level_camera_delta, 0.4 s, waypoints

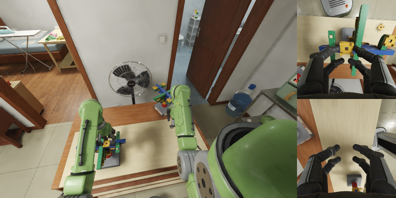R 154 637 433, -1 100 0, 16 0 -99, 32, tips 19 -24 147, 18 24 147, -18 24 147, -18 -24 147. L -224 603 297, -1 100 1, -98 -1 -19, 27, tips 19 22 146, 18 -22 146, -18 -13 144, -18 12 143. Base. Head -25 45. Camera 1688, 0 70 71, 100 0 0

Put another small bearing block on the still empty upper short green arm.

R500500500500500500500t500500500i500500500m500500500r500499500 L550513490500504499485t500493498i500510497m500500500r500500499 B500500500 E500500
